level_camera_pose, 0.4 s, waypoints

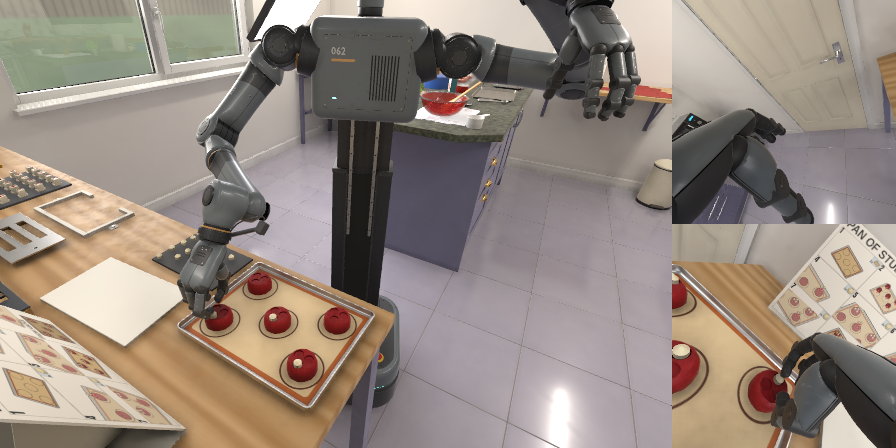R -241 532 521, 1 100 -2, -38 -2 -92, 9, tips 17 28 108, 25 63 108, 6 43 74, -13 40 66. L 387 127 595, -2 100 0, -11 0 99, 96, tips 17 13 122, 29 -106 123, 6 -107 125, -18 -107 121. Base. Camera 572, 1 53 85, 100 -2 0
R440633380501600498462498408009t500500500i500500500m500500500r500500500 L597532399498600500489500599096t500500500i500500500m500500500r500500500 B500500500

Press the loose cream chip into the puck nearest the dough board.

R440629381501600499462500408012i500506505 L597532398
